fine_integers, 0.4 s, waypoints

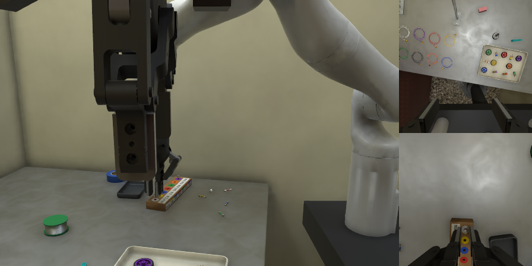R 532 -379 57, 0 0 -100, 97 -26 0, 14. L 453 165 307, 0 0 -100, 0 -100 0, 85. Camera 416 404 368, 1 -97 -23, -100 -1 0
53176,-37862,5698,-24907,-19135,-39,1400,45340,16520,30717,31415,-5,-1,8540

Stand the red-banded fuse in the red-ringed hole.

53160,-37924,4613,-24924,-19104,-26,1400,45347,16502,30718,31413,-11,-8,8540
